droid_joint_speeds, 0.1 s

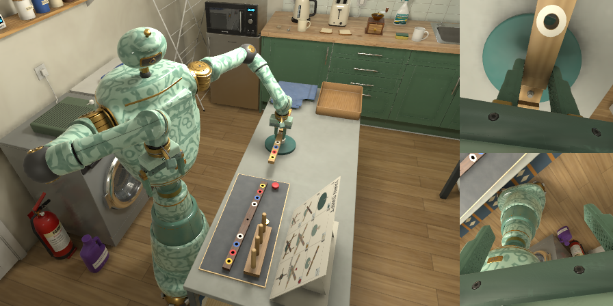R joints 119 48 -93 113 -109 123 -157, 371 -225 442, 0 0 -100, 0 -100 0, 110. L joints 76 95 -116 97 100 -56 -46, 234 562 87, 0 2 -100, -91 -42 0, 30. Torso joints 467. Base. Camera 994 -567 1127, -54 54 -65, 72 69 -3

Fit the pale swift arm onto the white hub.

[0.00, 0.00, 0.00, 0.00, 0.00, 0.00, 0.00, 0.00, -0.02, -0.04, -0.03, -0.04, 0.00, 0.06, -0.03, 1.00, 0.000, 0.000, 0.000, 0.00]
